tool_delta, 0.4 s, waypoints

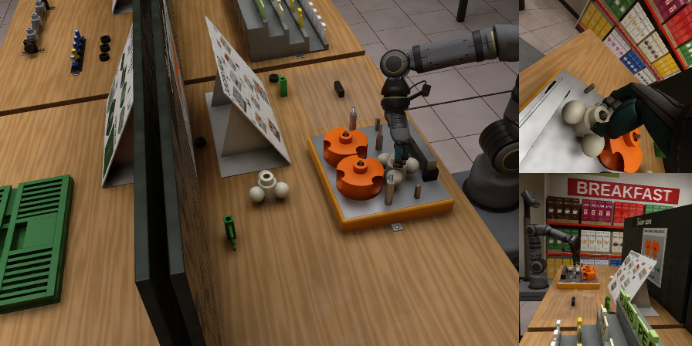R 264 836 949, -2 100 0, -6 0 -100, 25, tips 14 20 104, 19 57 105, 3 58 105. Base. Camera 949, -5 67 74, 100 8 0

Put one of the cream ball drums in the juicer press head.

R501500503500500500485t500514496i499491497m500496499 B500501500
